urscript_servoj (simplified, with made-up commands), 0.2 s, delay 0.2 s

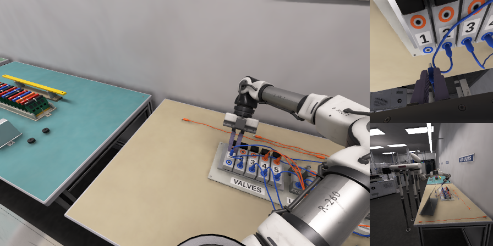R joints 41 108 -108 91 -44 103 43, 654 19 115, -64 -1 -77, 1 -100 1, 10. Torso joints 656. Base. Camera 246 32 593, 67 29 -69, 39 -92 0
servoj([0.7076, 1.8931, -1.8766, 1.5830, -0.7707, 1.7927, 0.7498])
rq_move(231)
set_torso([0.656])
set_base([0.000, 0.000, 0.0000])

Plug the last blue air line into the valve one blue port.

servoj([0.7031, 1.8634, -1.8992, 1.5830, -0.7947, 1.7707, 0.7463])
rq_move(255)
